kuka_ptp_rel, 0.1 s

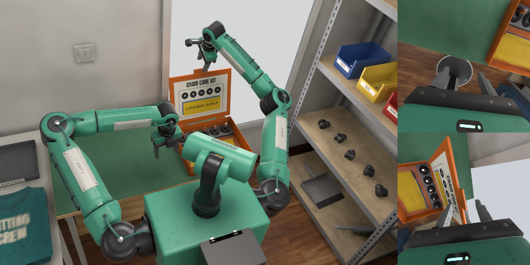R joints 104 31 -72 63 79 -100 -61, 771 -275 1223, 34 0 -94, 94 2 34, 57. L joints 112 19 -97 111 -71 83 -84, 454 -11 1055, 0 -1 -100, 11 -99 1, 70. Torso joints 602. Base. Camera -433 291 2137, 63 -31 -71, -36 -93 9

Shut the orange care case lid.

R: PTP_REL {A1 -0.92, A2 0.04, A3 -0.05, A4 0.06, A5 -0.39, A6 0.81, A7 -0.02}
R: GRIP(46.5)
L: PTP_REL {A1 -0.03, A2 -0.02, A3 -0.02, A4 -0.06, A5 -0.01, A6 0.00, A7 -0.04}
